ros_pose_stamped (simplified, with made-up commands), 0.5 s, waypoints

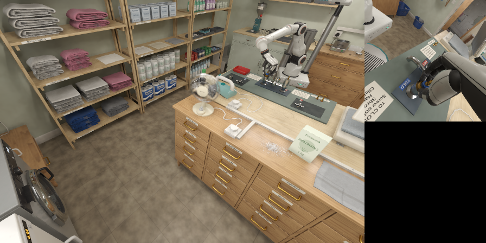R 510 -273 982, 1 -1 -100, 12 99 -1, 23, tips 21 45 176, 34 88 177, 9 91 177, -14 61 80, -31 59 72. Base. Camera 2167 -426 1662, -69 -29 -66, -40 91 2
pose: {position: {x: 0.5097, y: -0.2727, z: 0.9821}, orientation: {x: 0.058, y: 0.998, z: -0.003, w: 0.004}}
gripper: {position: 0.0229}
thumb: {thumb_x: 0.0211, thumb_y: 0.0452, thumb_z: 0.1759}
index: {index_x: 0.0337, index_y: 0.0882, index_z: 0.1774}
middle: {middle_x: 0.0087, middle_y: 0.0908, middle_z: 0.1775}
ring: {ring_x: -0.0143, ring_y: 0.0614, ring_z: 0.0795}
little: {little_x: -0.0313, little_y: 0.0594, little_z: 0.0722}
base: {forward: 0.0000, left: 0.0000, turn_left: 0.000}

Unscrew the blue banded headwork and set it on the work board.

pose: {position: {x: 0.5089, y: -0.2727, z: 0.9823}, orientation: {x: 0.057, y: 0.998, z: -0.003, w: 0.006}}
gripper: {position: 0.0077}
thumb: {thumb_x: 0.0207, thumb_y: 0.0826, thumb_z: 0.1608}
index: {index_x: 0.0303, index_y: 0.0693, index_z: 0.1706}
middle: {middle_x: 0.0082, middle_y: 0.0715, middle_z: 0.1694}
ring: {ring_x: -0.0144, ring_y: 0.0618, ring_z: 0.0792}
little: {little_x: -0.0306, little_y: 0.0589, little_z: 0.0720}
